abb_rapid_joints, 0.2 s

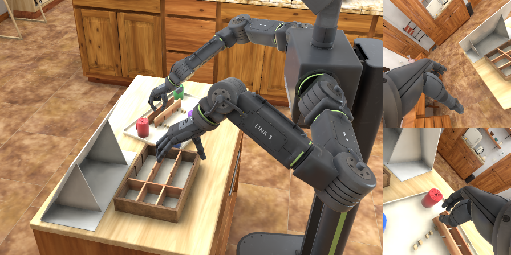R joints 74 54 -102 89 43 -39 63, 592 -287 880, 3 1 -100, 100 0 3, 16, tips 12 25 105, 20 54 106, 6 54 105, -8 34 55, -18 33 50. L joints 121 93 -93 120 85 -82 27, 422 400 1192, 0 0 -100, -100 0 0, 81, tips 13 10 103, 18 -89 104, 3 -90 105, -11 -90 102, -24 -88 86. Torso joints 781. Base. Camera 341 1166 1809, 6 -82 -57, -100 -9 1
T_ROB_R: MoveAbsJ [74.4,54.1,-102.3,89.3,42.6,-38.7,62.7], vmax, fine, tool0;
T_ROB_R: g_MoveTo 16.1;
T_ROB_R: Set_thumb [12.4,25.4,104.5];
T_ROB_R: Set_index [19.6,54.0,105.8];
T_ROB_R: Set_middle [5.7,54.1,104.9];
T_ROB_R: Set_ring [-8.2,33.6,55.3];
T_ROB_R: Set_little [-18.1,33.1,49.9];
T_ROB_L: MoveAbsJ [120.6,93.4,-93.4,120.5,85.1,-81.5,27.2], vmax, fine, tool0;
T_ROB_L: g_MoveTo 80.6;
T_ROB_L: Set_thumb [12.7,10.4,103.3];
T_ROB_L: Set_index [17.7,-89.1,104.2];
T_ROB_L: Set_middle [3.3,-89.6,105.2];
T_ROB_L: Set_ring [-10.5,-90.1,102.1];
T_ROB_L: Set_little [-23.7,-87.9,85.7];
Set_torso [780.8];
Set_base [0.0,0.0,0.0];

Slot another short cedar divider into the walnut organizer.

T_ROB_R: MoveAbsJ [73.0,56.1,-99.8,82.1,44.4,-42.9,68.0], vmax, fine, tool0;
T_ROB_R: g_MoveTo 16.3;
T_ROB_R: Set_thumb [12.5,26.0,104.5];
T_ROB_R: Set_index [18.9,53.4,105.8];
T_ROB_R: Set_middle [5.7,54.2,104.9];
T_ROB_R: Set_ring [-8.2,33.6,55.4];
T_ROB_R: Set_little [-17.8,33.1,49.3];
Set_base [-0.1,0.0,0.0];
